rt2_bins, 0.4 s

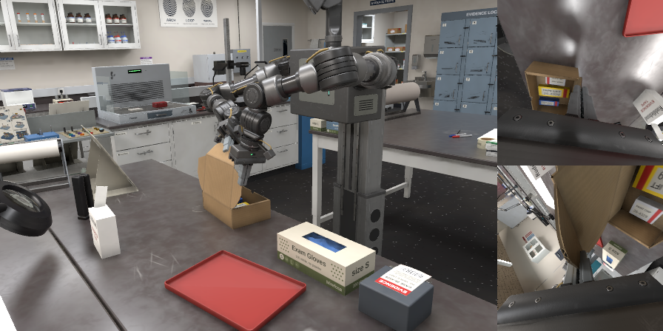R 523 -16 247, 55 72 -41, -58 -2 -81, 2. L 559 162 185, 14 -23 -96, 99 3 13, 2. Base. Camera 1117 1215 582, -46 -84 -28, -87 49 -4

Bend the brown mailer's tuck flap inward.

0 124 128 118 130 68 127 255 128 128 128 128 128 128 255 128 128 128
